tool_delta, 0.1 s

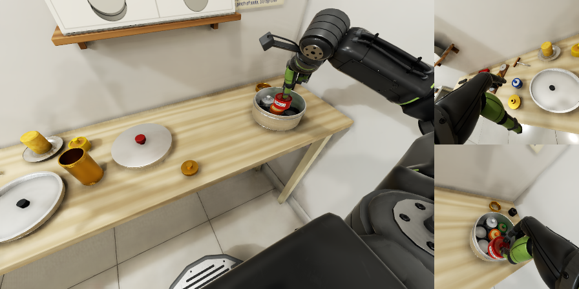R 213 304 479, 0 100 4, 28 -4 96, 3, tips 15 34 124, 16 58 125, 6 45 63, -10 42 56, -22 42 51. L -541 254 63, -2 100 2, 80 3 -60, 96, tips 15 12 123, 21 -106 124, 4 -106 125, -13 -107 122, -28 -104 102. Base. Camera 450, 0 75 66, 100 0 0

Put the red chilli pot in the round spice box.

R470523508499499506497t501513496i502486495m500500500r500500500l500500500 L500500500500500500500 B500500500
